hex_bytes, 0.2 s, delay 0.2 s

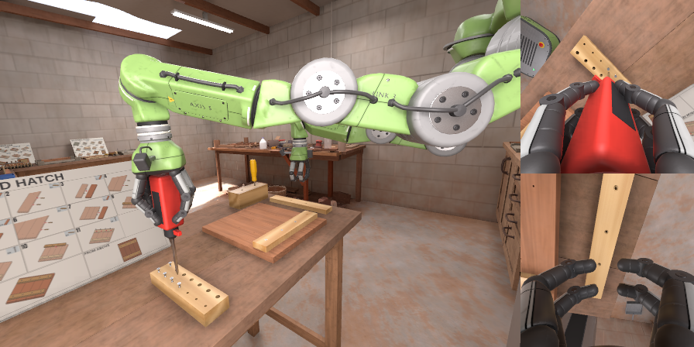R 158 256 980, 0 100 0, 46 0 89, 24, tips 18 -20 130, 18 20 131, -18 20 131, -18 -20 131. L -194 173 448, 3 100 1, -100 3 -7, 18, tips 21 16 144, 18 -18 145, -18 -17 145, -18 18 145. Base. Camera 364, -1 21 98, 100 6 0

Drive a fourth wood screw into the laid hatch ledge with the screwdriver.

800800800800800800CEF8008008008008008008008008008008008008167FD84E800800800F9F800800800800800800800800800800800800800800800
